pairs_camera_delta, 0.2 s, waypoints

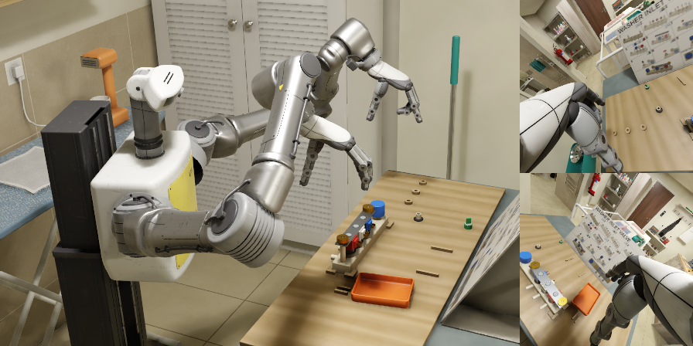R 151 12 1584, 5 91 42, 99 2 -17, 104, tips 9 -10 133, 25 112 135, 7 113 135, -11 113 131. L 341 -141 1979, 5 91 42, -99 -2 17, 82, tips 9 10 133, 19 -112 134, 5 -63 116, -12 -66 121. Base. Camera 954, -6 -91 -42

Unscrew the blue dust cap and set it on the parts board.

R: position x=+0 y=+0 z=+0 rotation rx=+0.0 ry=+0.0 rz=-0.1 | L: position x=+0 y=+0 z=+0 rotation rx=+0.0 ry=+0.0 rz=-0.1 grip=-9 thumb thumb_x=+0 thumb_y=+0 thumb_z=+0 index index_x=-2 index_y=+0 index_z=+0 middle middle_x=+1 middle_y=+16 middle_z=-32 ring ring_x=+0 ring_y=+23 ring_z=-49
